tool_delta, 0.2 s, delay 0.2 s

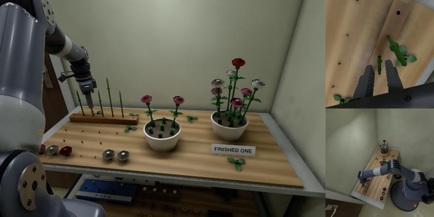R -355 370 746, -1 100 0, -50 0 86, 22. Base. Camera 477, -2 48 88, 100 4 0

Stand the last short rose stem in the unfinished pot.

R500500507500500500500 B500500500
